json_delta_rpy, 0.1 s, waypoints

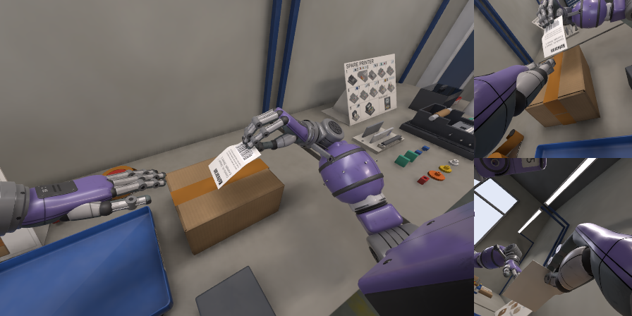R 423 -221 266, 14 94 -31, 4 31 95, 0, tips 15 41 123, 20 52 125, 4 53 125, -12 49 121. L 423 57 185, 1 -22 -98, -33 92 -21, 30, tips 55 -104 74, 26 -143 97, 4 -154 102, -18 -145 97. Base. Head -29 41. Camera 159 -41 504, 66 -36 -65, -48 -88 0

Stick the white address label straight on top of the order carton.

{"right": {"position": {"x": 13.3, "y": 14.3, "z": 10.0}, "rotation": {"roll": -6.2, "pitch": -0.5, "yaw": 6.3}, "thumb": {"thumb_x": 1.1, "thumb_y": 10.5, "thumb_z": -4.0}, "index": {"index_x": -0.5, "index_y": -7.9, "index_z": -3.2}, "middle": {"middle_x": -0.4, "middle_y": -2.9, "middle_z": -1.6}, "ring": {"ring_x": 0.0, "ring_y": -0.1, "ring_z": 0.0}}, "left": {"position": {"x": -13.6, "y": -15.2, "z": -19.2}, "rotation": {"roll": 1.2, "pitch": -3.3, "yaw": -8.3}, "grip": 0.30, "middle": {"middle_x": 0.0, "middle_y": -0.1, "middle_z": -0.1}, "ring": {"ring_x": 0.0, "ring_y": -0.2, "ring_z": -0.8}}, "base": {"forward": 0.1, "left": -0.6, "turn_left": 0.0}, "head": {"pan": -0.2, "tilt": 0.0}}
